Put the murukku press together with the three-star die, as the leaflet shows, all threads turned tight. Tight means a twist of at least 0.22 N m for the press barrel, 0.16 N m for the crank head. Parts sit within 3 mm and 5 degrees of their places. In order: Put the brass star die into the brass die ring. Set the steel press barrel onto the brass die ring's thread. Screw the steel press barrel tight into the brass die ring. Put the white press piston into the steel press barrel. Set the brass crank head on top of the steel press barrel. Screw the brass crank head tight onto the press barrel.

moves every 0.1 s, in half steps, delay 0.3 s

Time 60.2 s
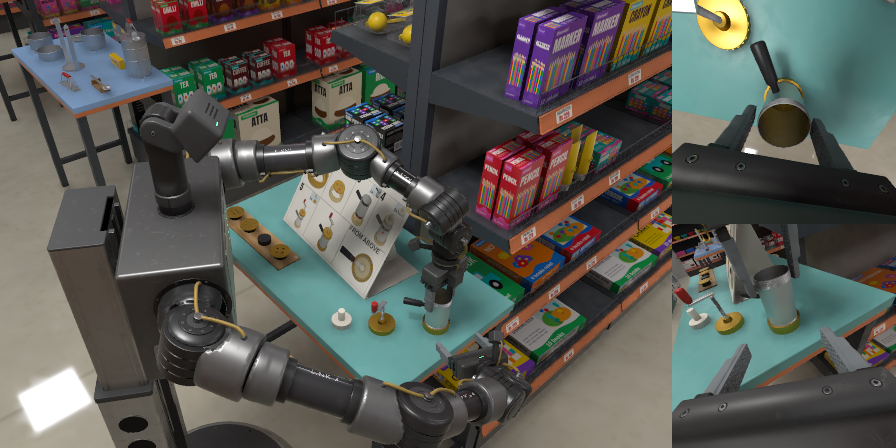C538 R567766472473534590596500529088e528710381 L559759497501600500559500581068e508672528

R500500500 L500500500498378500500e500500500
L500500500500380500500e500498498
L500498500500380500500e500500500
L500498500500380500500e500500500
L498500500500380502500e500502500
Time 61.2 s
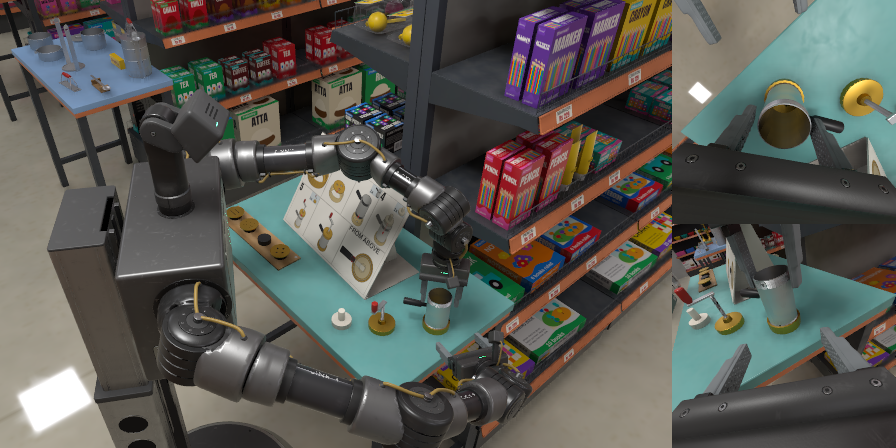C538 R567766472473534590596500529088e528710381 L559759497500600499401500511068e508672528

L500500500500378500500e500500500
L500500500500378500500e500502500
L500500500498378500500e500500500
L500500500498380500500
L500498500498380500500
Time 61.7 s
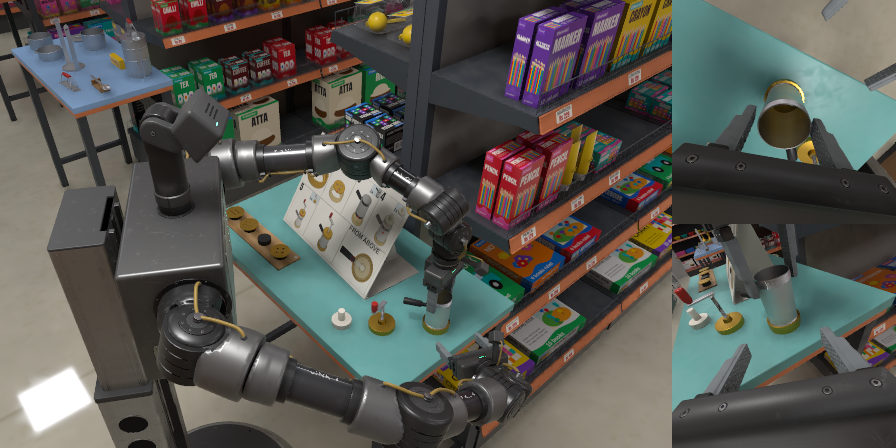C538 R567766472473534590596500529088e528710381 L559759497501600500457500410068e508672528

L498500500500386502500e502520501
L498500500500428502500
L500500500500474500500
hold
hold
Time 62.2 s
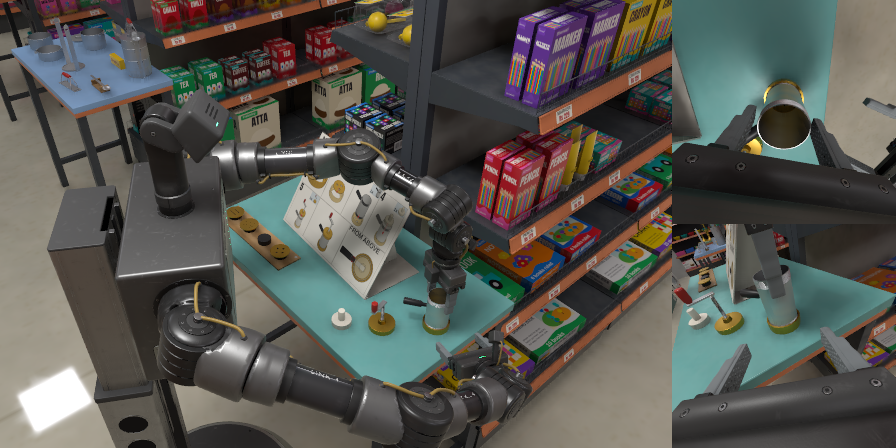C538 R567766472473534590596500529088e528710381 L559759497500600500550500413068e509676528

L500500500500500500477
hold
hold
hold
L498500499500504500500
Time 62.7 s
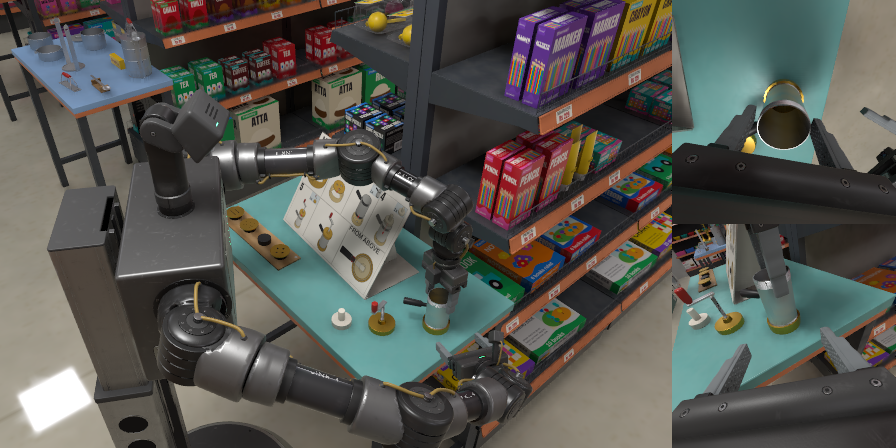C538 R567766472473534590596500529088e528710381 L559759497500600500552499414058e509676529

L498502499500516500500
L500504500500536500500
L500506502500570500500
L500506502500600500500
L500506502500616500500e497474497
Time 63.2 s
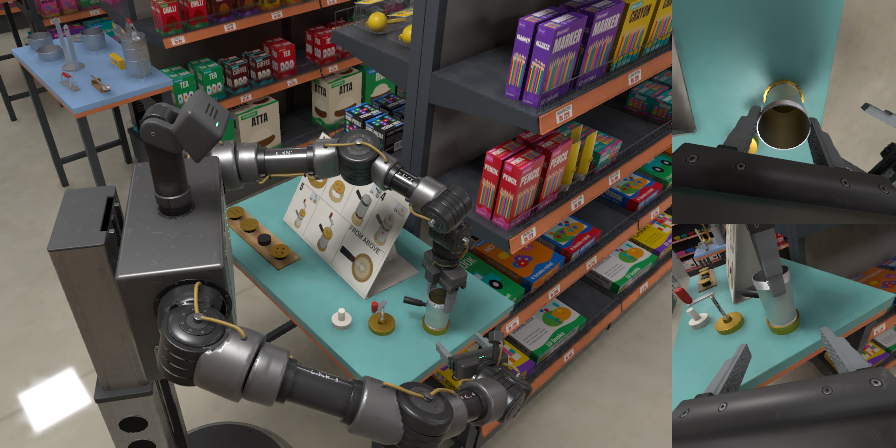C538 R567766472473534590596500529088e528710381 L559759496500600499540499409058e509675529

L500506502501618498500
L500506502501620498500
L500506502502620500500
L501506504502620500500
L501506504502618500500e497488497
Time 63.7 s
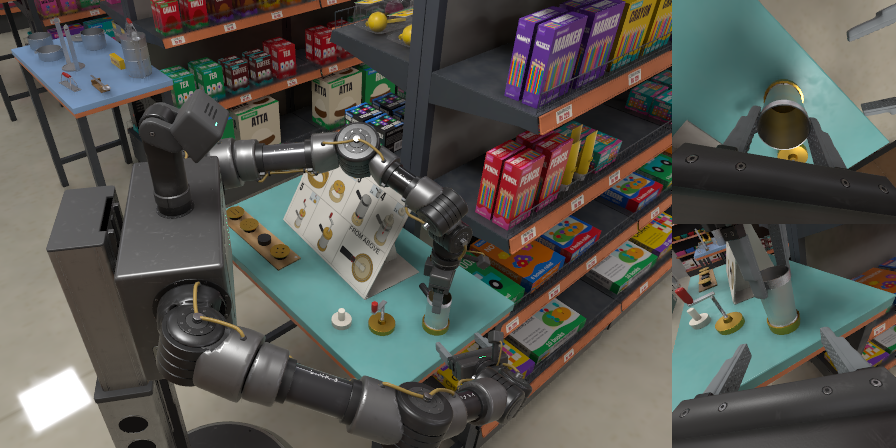C538 R566766472473534590596500529088e528710381 L559759496500600499445499417058e508669528

L501506504501618498500e500498500
L501506504501620498500e500502502
L503506503501620498500e500504502
L503506503501618498500e500504502
L503506503500618498500e500500502
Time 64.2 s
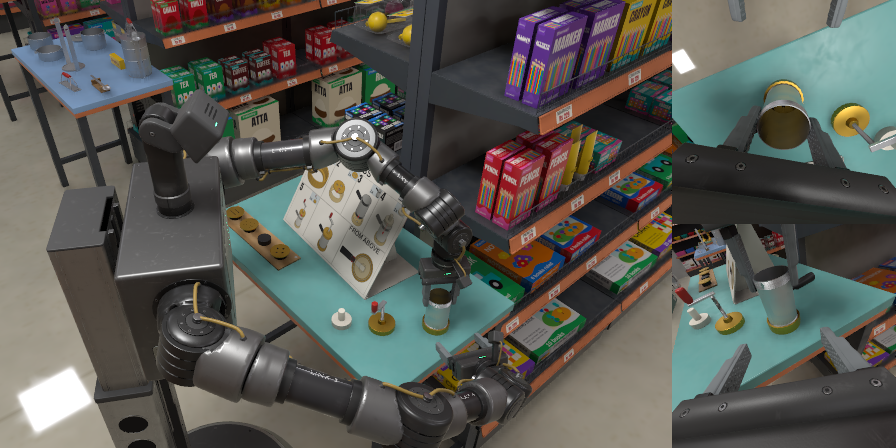C538 R566766472473534590596500529088e528710381 L559759496500600499401500510058e508666526

L503506503500618498500e500500502
L503506503500620498500e501504504
L502506501500620498500e500502502
L504506501500620498500e499500506
L504506501500620498500e499500506
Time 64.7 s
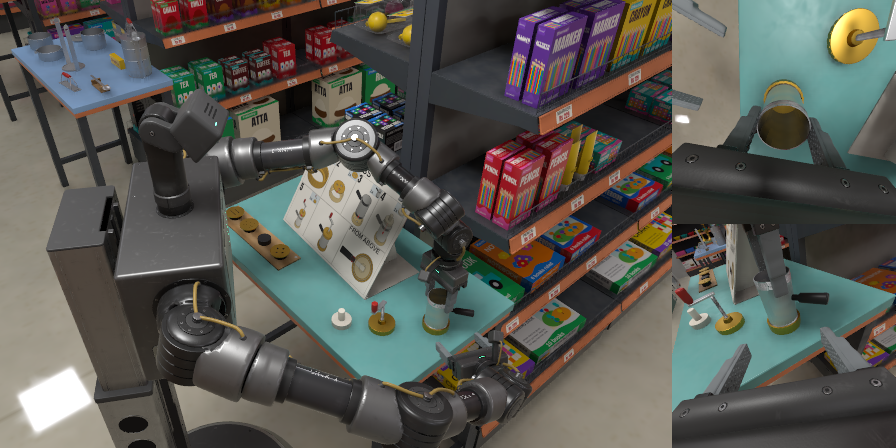C538 R566765472473534590596500529088e528710381 L558759496499600500452500588058e508666526

L504506501498620499500e501502504
L502506501498620499500e501504506
L502506500500620498500e501506506
L502506500500618500500e501508504
L502506500500620500500e500502500
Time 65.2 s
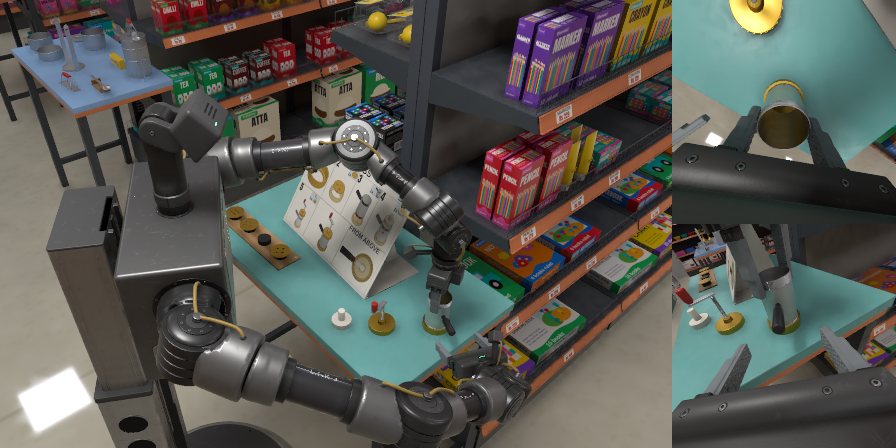C538 R566765472473534590596500529088e528710381 L559759497500600500565500576058e507666526

L500506502500620500500e500500500
L500506500500620500500e500502502
L500506500500618500500
L500506500500620500500
L500504500500610500500
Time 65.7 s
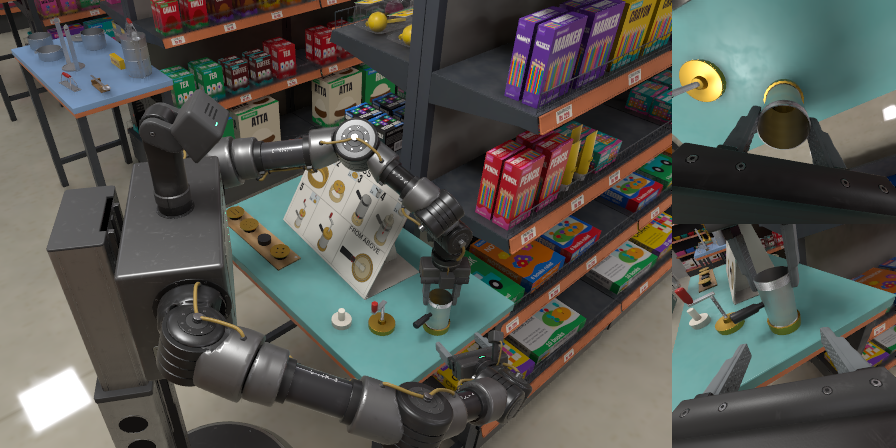C538 R567765472473534590596500529088e528710381 L559759496500600500598500479058e508666526

L499502502500572500500
L499500502500528500511
hold
L500498502
L500498500
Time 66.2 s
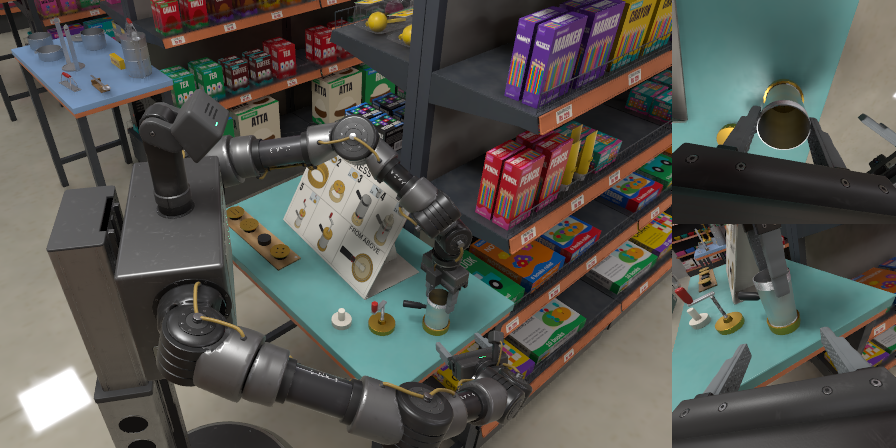C538 R567766472473534590596500529088e528710381 L559759496500600499557500418060e507662524

L500498500500492500500
L500500500500450500500
L500500500500406500500
L500500500500384500500
L500500500500380500500
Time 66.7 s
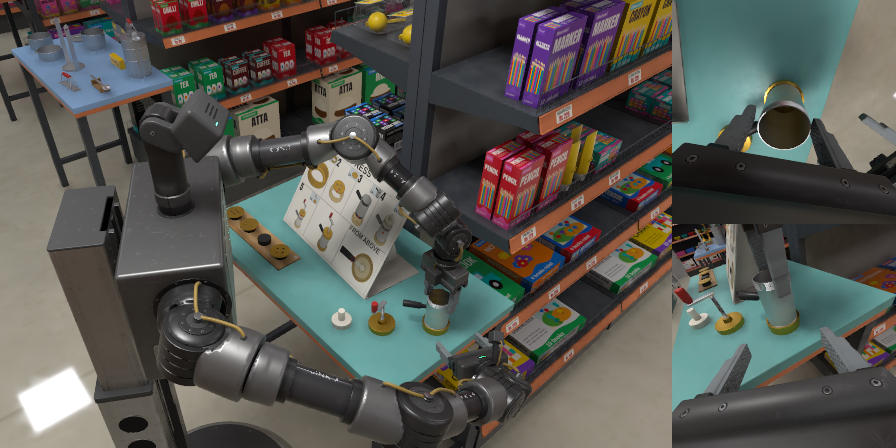C538 R567766472473534590596500529088e528710381 L559759497500600500562500421069e507662524

L500500500500380500500
L500500500500380500500
L500500500500380500500
L498500500500380500500
L498500500500380500500e501508504
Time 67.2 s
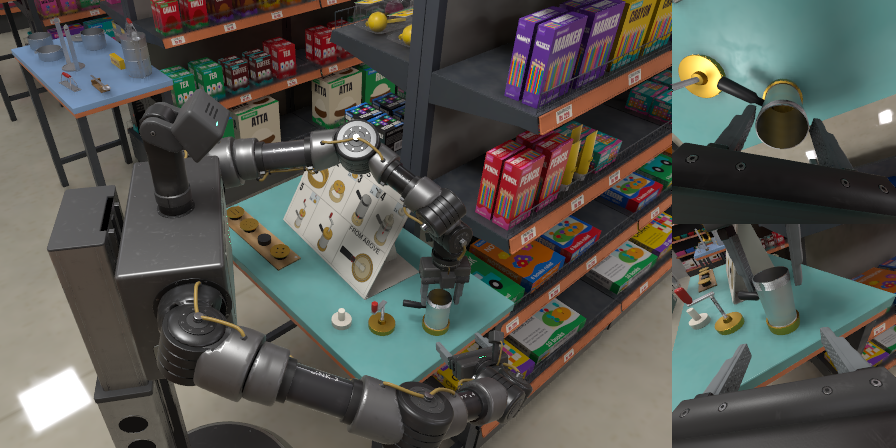C538 R567766472473534590596500529088e528710381 L559759496500600500596500527069e508670528

L500502500500378500500e500498498
L500500500500380500500
L500500500498380500500e500504502
L500500500498380500500e500498500
L500498500500378500500e499492496
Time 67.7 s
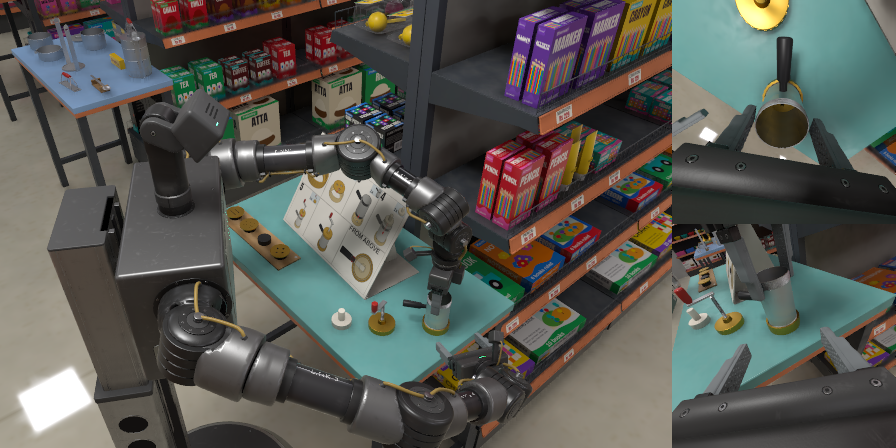C538 R567766472473534590596500529088e528710381 L559759496501600500519500598069e509673528

L498500500500378502500e500498498
L498500500500380502500e500500498
L500500500500380500500e500504502
L500500500500378500500e500502502
L500500500500378500500e500500500
